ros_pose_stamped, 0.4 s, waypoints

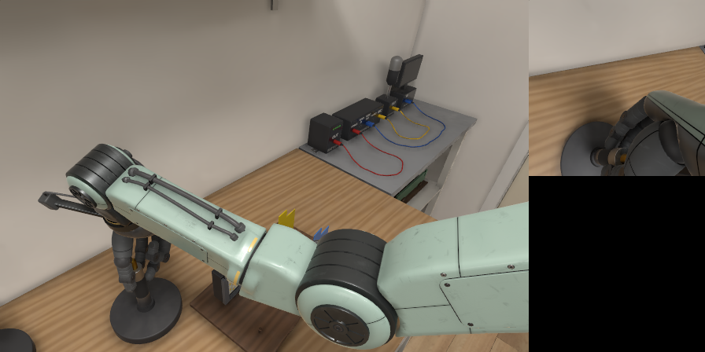R 748 102 111, -12 35 -93, 35 -86 -37, 21, tips 20 34 148, 31 72 150, 8 76 150, -13 51 68. Base. Camera 336 297 641, 45 -67 -59, -82 -58 3
pose: {position: {x: 0.7477, y: 0.1024, z: 0.1114}, orientation: {x: -0.964, y: -0.187, z: 0.028, w: 0.185}}
gripper: {position: 0.0207}
thumb: {thumb_x: 0.0197, thumb_y: 0.0342, thumb_z: 0.1480}
index: {index_x: 0.0313, index_y: 0.0717, index_z: 0.1497}
middle: {middle_x: 0.0076, middle_y: 0.0764, middle_z: 0.1504}
ring: {ring_x: -0.0135, ring_y: 0.0515, ring_z: 0.0676}
base: {forward: 0.0000, left: 0.0000, turn_left: 0.000}

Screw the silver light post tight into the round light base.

pose: {position: {x: 0.7453, y: 0.1017, z: 0.1113}, orientation: {x: -0.973, y: 0.114, z: -0.025, w: 0.197}}
gripper: {position: 0.0067}
thumb: {thumb_x: 0.0215, thumb_y: 0.0635, thumb_z: 0.1380}
index: {index_x: 0.0284, index_y: 0.0583, index_z: 0.1447}
middle: {middle_x: 0.0069, middle_y: 0.0583, middle_z: 0.1423}
ring: {ring_x: -0.0134, ring_y: 0.0506, ring_z: 0.0675}
base: {forward: -0.0002, left: 0.0000, turn_left: 0.000}
